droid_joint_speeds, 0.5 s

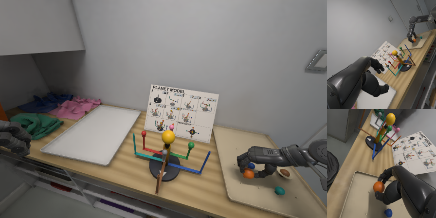R joints -37 47 77 124 100 -93 -36, 242 -469 855, 0 -1 -100, 83 56 0, 29, tips 15 24 124, 24 68 126, 6 69 125, -10 41 57, -21 40 51. L joints 75 65 -21 124 117 -72 -6, 374 168 1079, 16 -39 -91, -33 84 -42, 42, tips 15 -18 124, 24 -75 125, 6 -75 125, -10 -40 66, -22 -39 59. Torso joints 173. Base. Head -23 23. Camera 169 -37 1274, 77 -36 -53, -38 -92 7

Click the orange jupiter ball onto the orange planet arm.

[0.06, 0.66, -0.08, 0.04, 0.09, 0.24, 0.65, 0.85, 0.002, 0.006, -0.002, -0.002, -0.003, -0.002, 0.000, 0.000, 0.000, 0.001, 0.004, -0.002, -0.001, 0.003, -0.001, 0.00, 0.00, 0.00, 0.00, 0.00, 0.00, 0.00, 0.56, 0.000, 0.000, 0.000, 0.000, 0.000, 0.000, 0.000, 0.000, 0.000, 0.000, 0.000, 0.000, 0.000, 0.000, 0.000, 0.001, 0.000, 0.000, 0.000, 0.00, 0.00]
